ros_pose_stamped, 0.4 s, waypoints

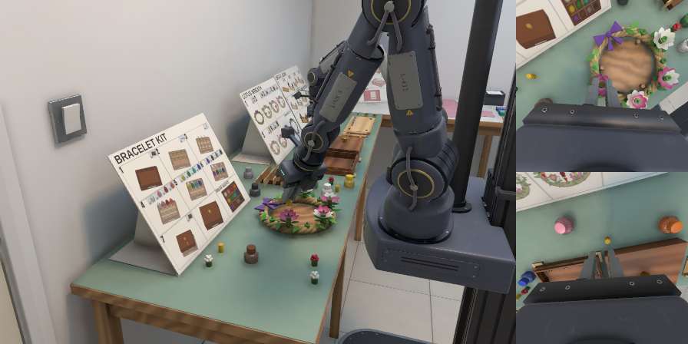R 435 -535 89, 0 1 -100, -11 -99 -1, 21. L 361 122 110, 38 -32 -87, -64 -77 0, 11. Base. Camera 111 1046 549, 32 -88 -36, -94 -34 -1
right_pose: {position: {x: 0.4347, y: -0.5354, z: 0.0888}, orientation: {x: -0.998, y: 0.055, z: 0.001, w: 0.003}}
right_gripper: {position: 0.0210}
left_pose: {position: {x: 0.3612, y: 0.1222, z: 0.1102}, orientation: {x: 0.908, y: -0.331, z: 0.243, w: 0.087}}
left_gripper: {position: 0.0110}
base: {forward: 0.0000, left: 0.0000, turn_left: 0.000}

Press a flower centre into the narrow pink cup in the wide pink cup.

right_pose: {position: {x: 0.4390, y: -0.5514, z: 0.0562}, orientation: {x: -0.998, y: 0.060, z: 0.000, w: 0.001}}
left_pose: {position: {x: 0.3609, y: 0.1218, z: 0.1102}, orientation: {x: 0.907, y: -0.332, z: 0.243, w: 0.087}}
left_gripper: {position: 0.0000}
base: {forward: 0.0000, left: 0.0001, turn_left: 0.000}
